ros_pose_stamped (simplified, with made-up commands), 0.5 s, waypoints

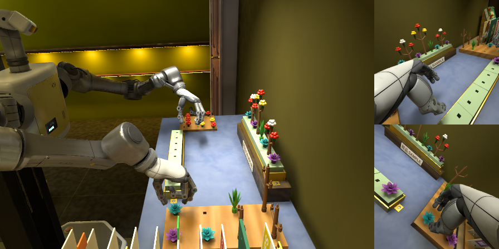R 582 -328 85, 0 1 -100, 99 14 0, 38, tips 14 23 134, 26 78 135, 7 78 135, -11 44 71. L 630 140 112, -9 -41 -91, -92 39 -9, 62, tips 12 -12 134, 25 -89 136, 7 -90 135, -11 -44 71. Base. Camera 640 -918 586, -2 91 -42, 100 0 -5
right_pose: {position: {x: 0.5821, y: -0.3278, z: 0.0851}, orientation: {x: -0.655, y: -0.755, z: -0.002, w: 0.002}}
right_gripper: {position: 0.0384}
right_thumb: {thumb_x: 0.0141, thumb_y: 0.0232, thumb_z: 0.1339}
right_index: {index_x: 0.0260, index_y: 0.0776, index_z: 0.1351}
right_middle: {middle_x: 0.0067, middle_y: 0.0780, middle_z: 0.1350}
right_ring: {ring_x: -0.0106, ring_y: 0.0435, ring_z: 0.0712}
left_pose: {position: {x: 0.6301, y: 0.1401, z: 0.1118}, orientation: {x: 0.530, y: -0.820, z: 0.152, w: 0.153}}
left_gripper: {position: 0.0618}
left_thumb: {thumb_x: 0.0122, thumb_y: -0.0118, thumb_z: 0.1339}
left_index: {index_x: 0.0252, index_y: -0.0895, index_z: 0.1357}
left_middle: {middle_x: 0.0073, middle_y: -0.0901, middle_z: 0.1350}
left_ring: {ring_x: -0.0111, ring_y: -0.0439, ring_z: 0.0711}
base: {forward: 0.0000, left: 0.0000, turn_left: 0.000}

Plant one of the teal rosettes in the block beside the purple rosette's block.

right_pose: {position: {x: 0.5812, y: -0.3265, z: 0.0598}, orientation: {x: -0.661, y: -0.750, z: 0.003, w: -0.003}}
right_gripper: {position: 0.0383}
right_thumb: {thumb_x: 0.0144, thumb_y: 0.0231, thumb_z: 0.1339}
right_index: {index_x: 0.0260, index_y: 0.0777, index_z: 0.1351}
right_middle: {middle_x: 0.0067, middle_y: 0.0781, middle_z: 0.1350}
right_ring: {ring_x: -0.0107, ring_y: 0.0435, ring_z: 0.0713}
left_pose: {position: {x: 0.6302, y: 0.1399, z: 0.1117}, orientation: {x: 0.530, y: -0.820, z: 0.153, w: 0.153}}
left_gripper: {position: 0.0619}
left_thumb: {thumb_x: 0.0126, thumb_y: -0.0119, thumb_z: 0.1339}
left_ring: {ring_x: -0.0112, ring_y: -0.0441, ring_z: 0.0708}
base: {forward: -0.0001, left: 0.0001, turn_left: 0.000}
